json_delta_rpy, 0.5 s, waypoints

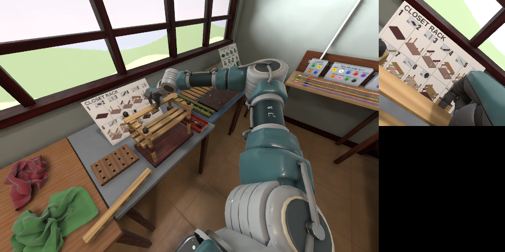R 657 -303 271, 19 3 -98, 97 12 20, 14, tips 15 26 124, 15 66 125, 7 45 63, -10 43 56, -22 42 51. Base. Camera 113 -61 669, 53 -48 -70, -67 -74 0

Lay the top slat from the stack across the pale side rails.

{"arm": {"position": {"x": 4.0, "y": 1.0, "z": -6.0}, "rotation": {"roll": -1.3, "pitch": 9.4, "yaw": -0.1}, "grip": 0.00, "thumb": {"thumb_x": 0.9, "thumb_y": 13.9, "thumb_z": -4.1}, "index": {"index_x": 2.1, "index_y": -14.0, "index_z": -3.9}, "middle": {"middle_x": 0.0, "middle_y": -0.7, "middle_z": -0.2}, "ring": {"ring_x": -0.5, "ring_y": -0.5, "ring_z": 0.5}, "little": {"little_x": 0.5, "little_y": -0.4, "little_z": 0.1}}, "base": {"forward": 0.2, "left": -0.6, "turn_left": 0.0}}
